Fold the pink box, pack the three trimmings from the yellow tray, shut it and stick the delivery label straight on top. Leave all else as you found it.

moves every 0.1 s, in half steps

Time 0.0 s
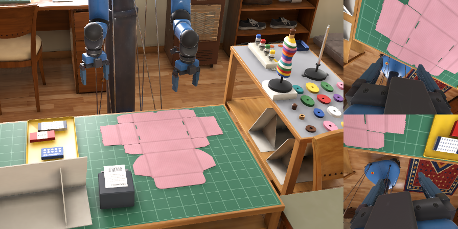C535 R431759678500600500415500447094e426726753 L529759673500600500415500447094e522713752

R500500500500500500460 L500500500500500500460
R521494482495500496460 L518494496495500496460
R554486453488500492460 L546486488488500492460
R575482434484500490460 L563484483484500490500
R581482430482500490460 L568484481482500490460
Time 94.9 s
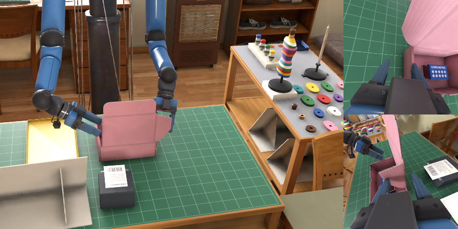C535 R450758591587550502503500400060e392708666 L506779619494573432402483490060e494732736

R542502498502500500460
R532502496502502500467
R527504498500500500500
R524508504
L494518499504502499500
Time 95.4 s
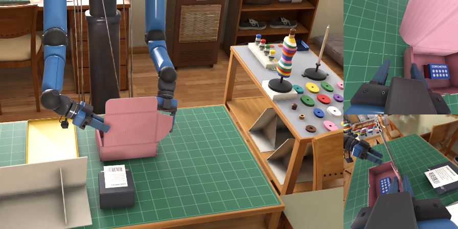C535 R456757590587550502503499400014e395707665 L507779619495574432402484489059e494732736

hold
hold
hold
hold
R499512506502500500536
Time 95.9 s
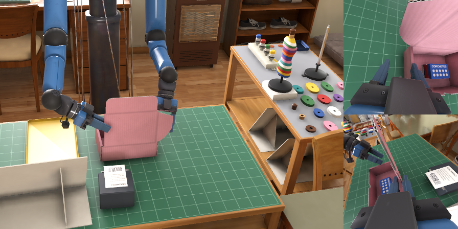C535 R456757591587549502503499400014e395707665 L507779619495574433402483490059e494732736

R484512506502500500540
R468508503502506500540
R451504498502512500540
R433502498502518500538
R424502498502524500500 L500516502
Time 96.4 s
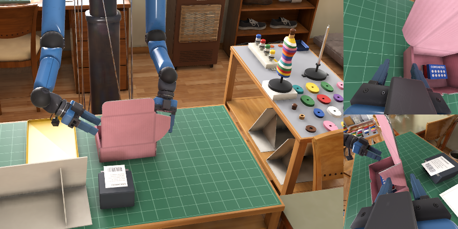C535 R444758592587550494493500400055e390713671 L506779618493574433402482490060e494732736

R440508502503528503500
R463512507505532505500
R483514512507532506500
R492516517509532506500
R496518517510534509500
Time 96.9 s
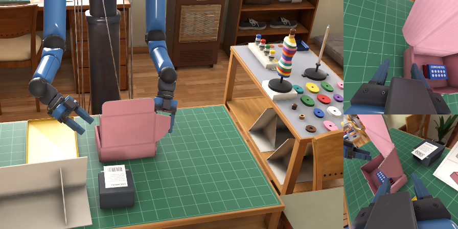C535 R435761595578556472463505407060e387725689 L506779618494573432402482490060e494732736

R494518517510534509500
R492518517511534507500
R494518517511532507500
R494518517509532506500
R492518517508534508500
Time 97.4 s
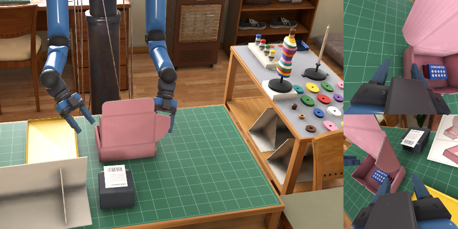C535 R433766601562564455435510424060e388730705 L506779618494573432402482490060e494732736

R494520517510534509500
R495520513511532507500 L500514502
R499522506512532503500 L501500502
R504526499512532501500 L503484503503504495470
R508528492512534501500 L519468505498514491500
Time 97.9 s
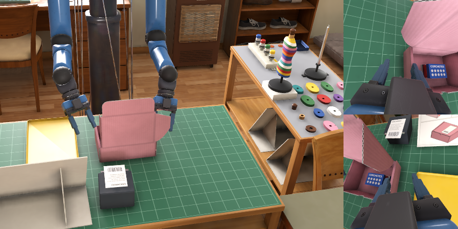C535 R433772602543572446415513449060e389732712 L506777619493574433402484493060e494732736

R511530490511532499500 L533458506490524489460
R508532494509522498500 L537462501488530491460
R505532497504512499500 L533468492485532492460
R503524497502506500500 L528472480483532492462
R500516498 L525478473483532494500
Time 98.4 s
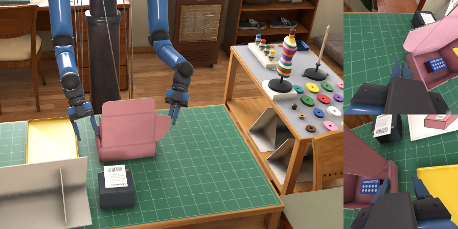C535 R434779601536574444408516464060e391732711 L515768617479566428403494523002e498731735

R498516500 L522480470483532496500
R498518500 L520480470484532496500
L516480467486532499500
L511480462487534503500
L506482458488534505500
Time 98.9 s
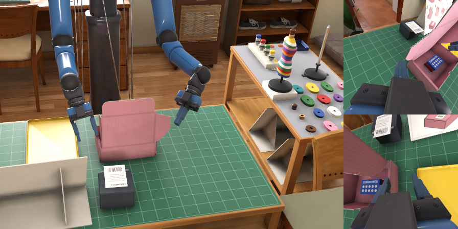C535 R434779601537574443408518464061e391732710 L520762608456555429415499552000e507726722

L500482459490534506500
L489484462493532504500
L477488468495528503520
L465494485498528501500
L460498503500528500540
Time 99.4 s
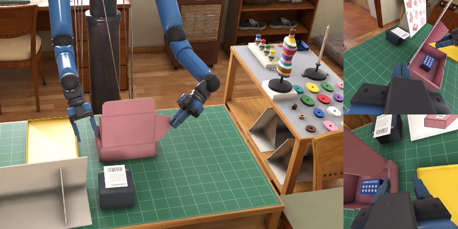C535 R434779601537574443409518464061e391732710 L514758601436550442433501574013e516715706

L461500517502530500540
L461504523502534500540
L451504515500532500500
L442504502500524500507
L437504489502514500500
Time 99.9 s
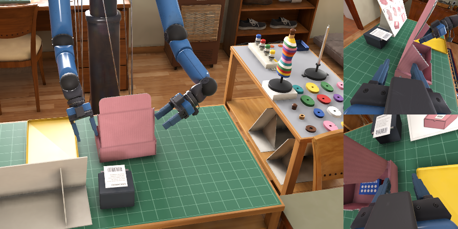C535 R434779601537574443408518464060e391732710 L501758605423549461455500589060e516710699

L437502478502508500460
L450502477500504498460
L466502479500500498462
L473502483
L475504486
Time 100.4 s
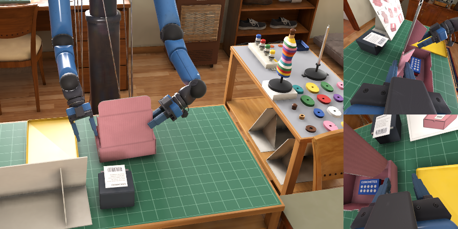C535 R434779601536574443408517464059e391732710 L491758600422550462457501590016e512707695

L482506489
hold
hold
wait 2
L505506503502500500536
L519506513502498500540
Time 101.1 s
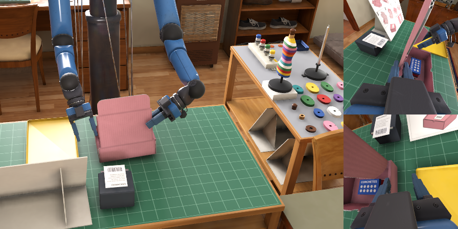C535 R434779601536574443408517464060e391732710 L490758600422550463458500591014e511707694

L538504520500492500540
R501516502 L554500524498486500540
L567500529500480500540
L566498535500478498540
L537486534497484487529
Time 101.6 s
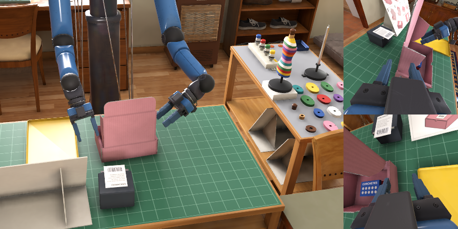C535 R435779601537574443409518464061e391732710 L505758608428551453445501584053e513717707

L501474531494494474500
L478466532492500467500
L472462532492502465500
L472460532492504465500
L472460528492504465500
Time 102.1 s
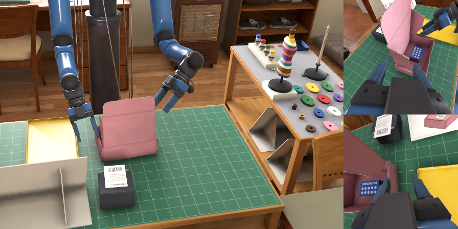C535 R435779601537573443408518464061e391732710 L501748618447566447448523582070e504726721

L471462524495502464500
L467462517496502464500
L460462496498502465500
L452464478501500463500
L447466462501498463500
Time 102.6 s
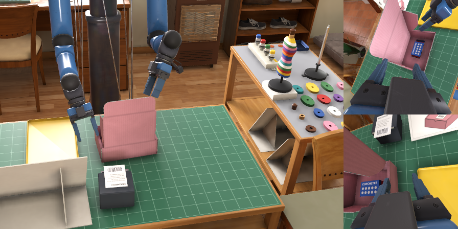C535 R435779601537573443408518464061e391732710 L491737620472579445460542581070e496727722

L447466456503498464500
L445466454505498464500
L445464454505498464500
L448466452503498464500
L455472448502498466500
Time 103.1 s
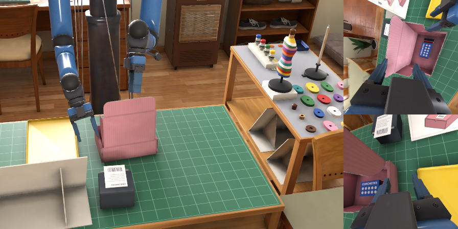C535 R435779601537574443408518464061e391732710 L476728608502585447475551582070e484719706

L475494434500498475500
L497520421497498487500
L512548427493500494500
L514564442490500498475
L511566466484500498500
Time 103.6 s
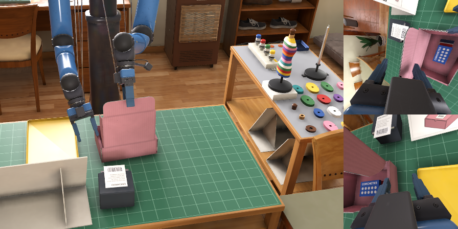C535 R435779601537574443409518464061e391732710 L475735590514582445481557580070e480712697

L506556483476500496460
L502540492470500495460
L501524494465500493460
L502522492463500491490
L503530488466500489490
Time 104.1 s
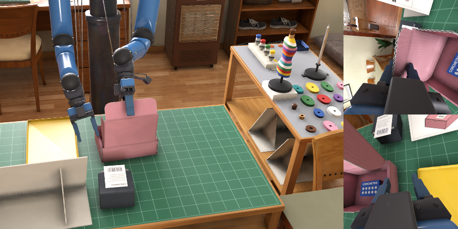C535 R435779601537573443408518464061e391732710 L475742588519562424485578560031e481720709

L506526485463500491495
L506522485463500491500
L506518483463500491500
L507516479463500491500
L507516479467500492500
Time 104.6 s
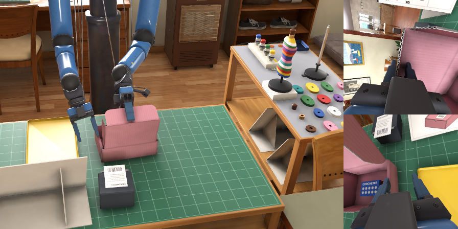C535 R435779601537573443408518464061e391732710 L477746584523531408493595530027e481724715

L507514479471502493500
L507512481475502494500
L506514483477500494500
L506514483476500496500
L506514485478500497500
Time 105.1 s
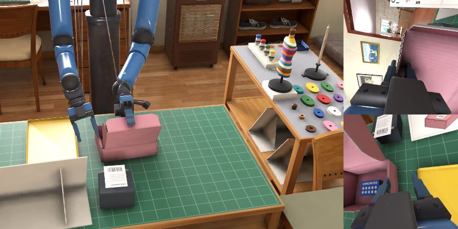C535 R435779601537573443408518464061e391732710 L477748580524506403499600506027e480722711

L505512489486500497500
L503508495
hold
hold
L505500503509498504518
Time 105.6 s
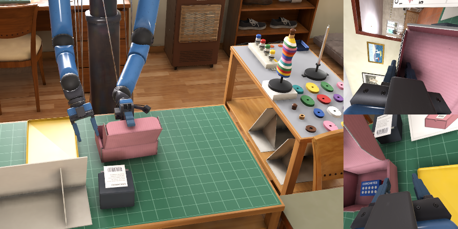C535 R435779601537573443408518464061e391732710 L477749579524500403501600500026e480720708

L505494512519496507500
L506490516521496505500
L506488516523496506500
L506488518525496508500
L503484519527496509513
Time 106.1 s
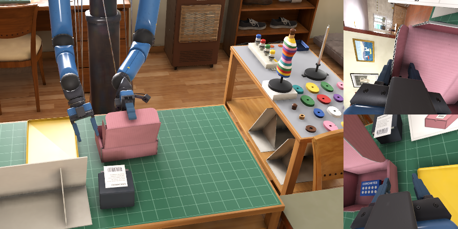C535 R435779601537573443408518464061e391732710 L478745583526521406494598520044e481724716

L500478527531496508500
L494472533535498509500
L489468538536498511500
L486464542536500511500
L486460542536500511500
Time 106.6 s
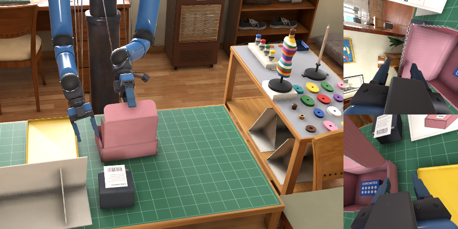C535 R435779601537573443408518464061e391732710 L476737594524551418485586549058e481725717

L489460538537500509492
L497454522533500508500
L507452496527498509500
L524470454521498507500
L538496421516498504500
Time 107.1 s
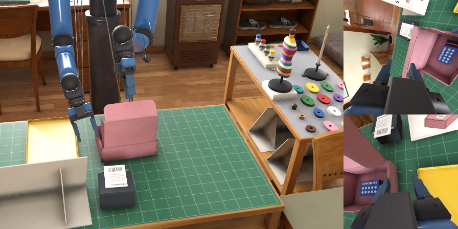C535 R435779601537573443408518464061e391732710 L476726595519573435479568570050e480717704

L537530418512498503500
L527558431508500502500
L521578439504500501500
L517580449
L507552481
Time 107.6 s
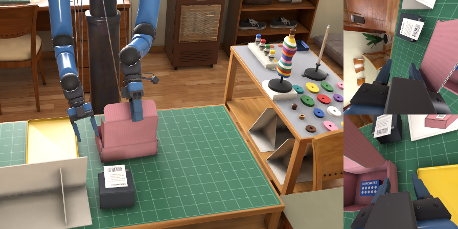C535 R435779601537574443408518464061e391732710 L483741577518578440478563575050e483706691

L495518513502500500500
L491504529
L490500533502500500500
L483500551506500501500
L479500569508500502500
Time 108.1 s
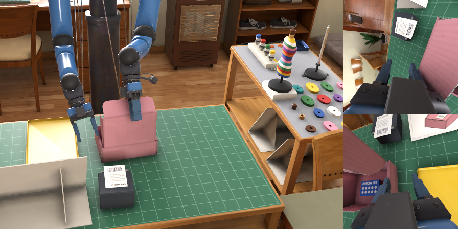C535 R435779601537574443408518464061e391732710 L481742586517580442477560576049e482712697

L477508579510498502500
L477518579510498502500
L477532575510500502500
L478542571510500502500
L478554565510500502500
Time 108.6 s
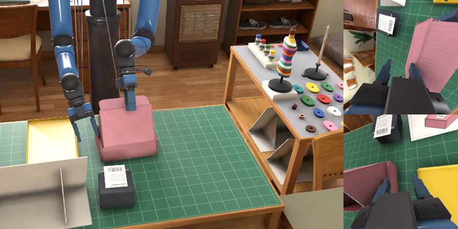C535 R435779601537574443408518464061e391732710 L475748607515584448476554581049e481722712

L482556555510500502500
L490538533
L496514509
hold
hold
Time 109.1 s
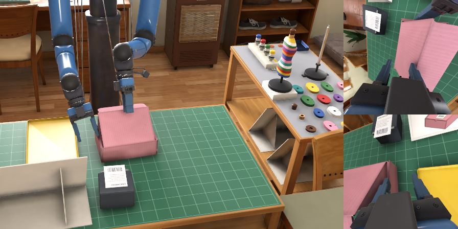C535 R435779601537574443408518464061e391732710 L472755615514586452475550583049e482726718

L494504517502500500500
L487506538504498501500
L485512544504498501500
L487516538504500501500
L490524533504500501500
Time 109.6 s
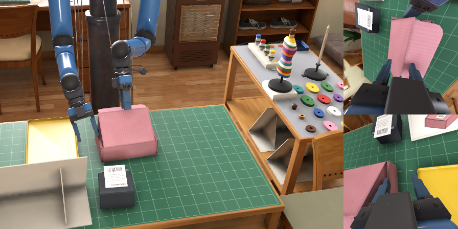C535 R435779601537573443408518464061e391732710 L469758625514588454474548584049e482728725

L492526525504500501500
L498528501
L505526479
L507528471502500500500
L506532475504500501500
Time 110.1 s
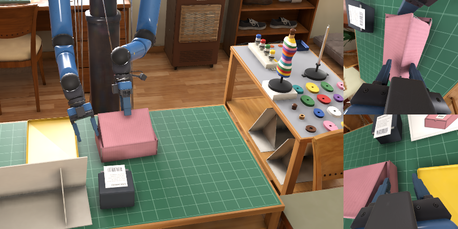C535 R435779601537573443408518464060e391732710 L469765624513589456474546585050e482728725

L503536486
L500538498
L496534507
L495528511500500500514
L493528519504500501500
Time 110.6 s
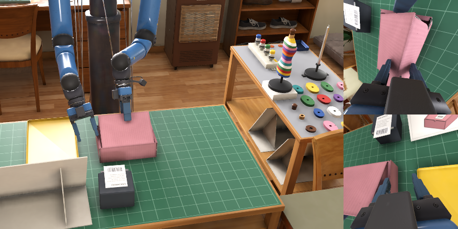C535 R435779601536573443408517464061e391732710 L469771624514588455474547584053e482729726

L492528525510500502500
L491532529512500503500
L492516515505500503500
L496524509505500503500
L500536500
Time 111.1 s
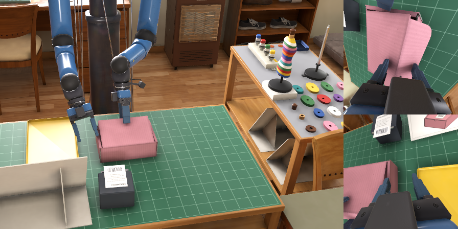C535 R435780601537574443408518464061e391732710 L467778629512591460473541587064e483730729

L501540494504500501500
L502536490
L502522492
hold
hold
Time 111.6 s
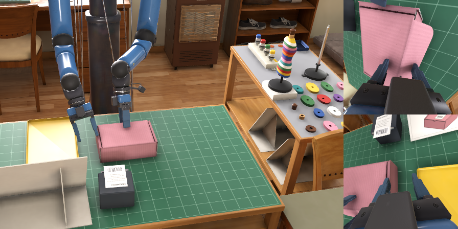C535 R434779601536573442408517464060e391732710 L468782629512591460473542587064e483729728

L503484497504500501486
L503452497
R498516501 L501428494
R500518500 L499422496
R500518498 L498426489498500500500
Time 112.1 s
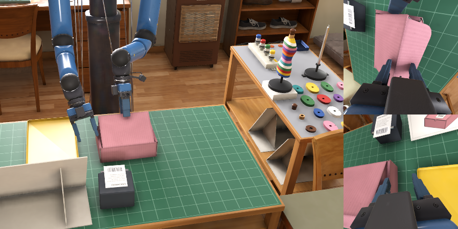C535 R435780601537574443408518464061e391732710 L468766628511591461473541587050e482729727

R501520496 L495434480
R501522496 L487444460496502499500
R501522494 L481452442493504496500
L479456435493504496500
R499522496 L479458435492502498500
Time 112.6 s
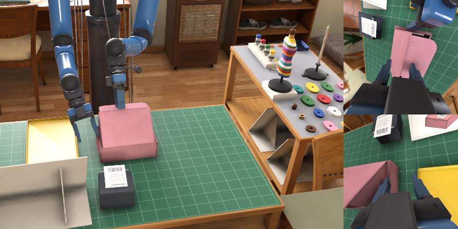C535 R435780600537574444409518463061e391732710 L463751616512589456476546586050e479724716

L478458437492502498500
L481460442492504498500
L489476462
L498494485
L501502494
hold
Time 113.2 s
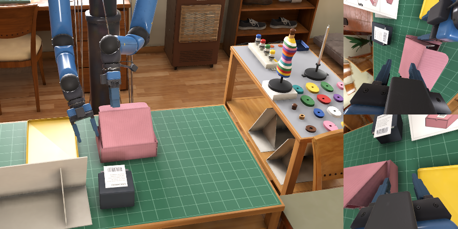C535 R435780600538573444409519463061e391732710 L460744607513587452478550584050e475719707

hold
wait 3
L502506492
hold
hold
L501508496
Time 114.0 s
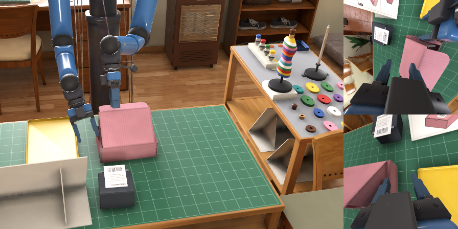C535 R435780600538573444409519463061e391732710 L460745607513587452478550584050e475719707

L499534504
L497558514
L494558525
L490542533502500500500
L489530538504500501500
